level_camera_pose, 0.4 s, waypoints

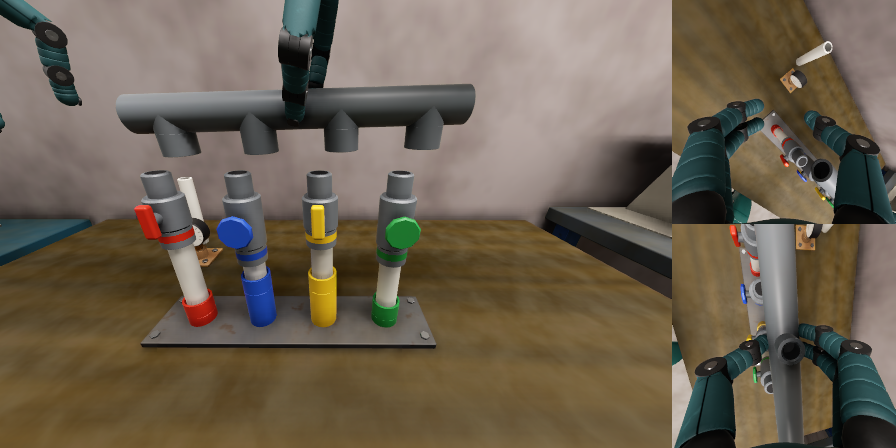R -36 -14 250, -22 95 22, 1 -23 97, 27, tips 0 -23 145, 12 22 146, -12 21 146. L -311 -16 257, 0 91 42, 64 -32 69, 45, tips 0 32 146, 12 -30 147, -12 -30 146. Base. Head 0 25. Camera 264, 0 42 91, 100 0 0
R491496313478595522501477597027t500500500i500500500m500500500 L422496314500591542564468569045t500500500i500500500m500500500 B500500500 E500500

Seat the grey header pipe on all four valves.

R485498308478595521501478598013t500526488i500478492m500480492
